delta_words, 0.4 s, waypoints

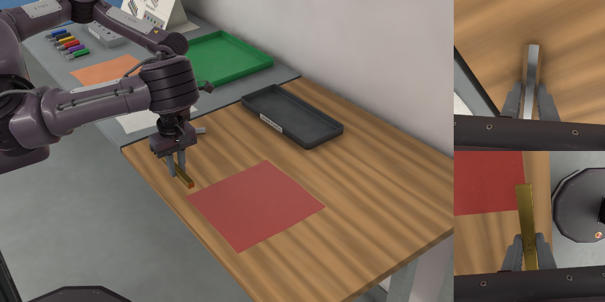R -174 837 1077, 0 100 0, -84 0 -54, 18. L -176 897 1344, 1 100 0, 7 0 -100, 21. Base. Camera 909, -3 59 81, 100 5 0

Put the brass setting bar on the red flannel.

R up 1 tipaway 0 close 18 L left 3 up 44 near 3 cw 2 close 21 B500500500
